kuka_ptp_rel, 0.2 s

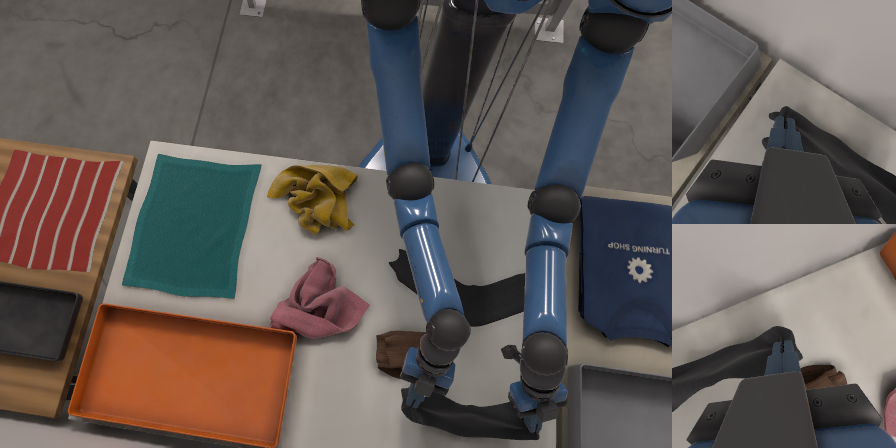R joints -17 54 52 -16 -75 29, 810 -62 943, 56 -12 -82, -21 -98 -1, 3. L joints -7 54 53 -17 -76 29, 823 184 944, 54 21 -82, 37 -93 0, 3. Torso joints 592. Base. Camera 810 -212 2039, -31 -6 -95, -14 99 -1

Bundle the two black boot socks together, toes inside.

R: PTP_REL {A1 -0.37, A2 -1.64, A3 7.81, A4 0.15, A5 -5.97, A6 -1.42}
R: GRIP(0.0)
L: PTP_REL {A1 -0.14, A2 -1.70, A3 7.93, A4 0.26, A5 -5.97, A6 -1.68}
L: GRIP(1.8)
